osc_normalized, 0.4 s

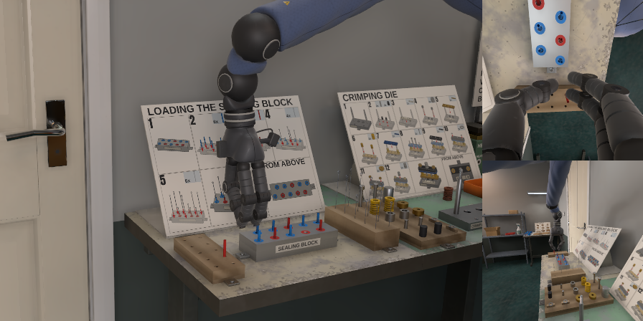R 786 55 99, -10 1 -99, -83 55 9, 13, tips 0 -18 177, 15 17 178, -15 16 178. Base. Camera 166 1181 559, 47 -84 -26, -87 -50 3

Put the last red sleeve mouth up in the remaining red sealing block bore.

[0.095, 0.324, -0.135, -0.002, -0.002, 0.050, 0.84, 0.000, 0.000, 0.000, 0.000, 0.000, 0.000, 0.000, 0.000, 0.000, 0.000, 0.000, 0.000]
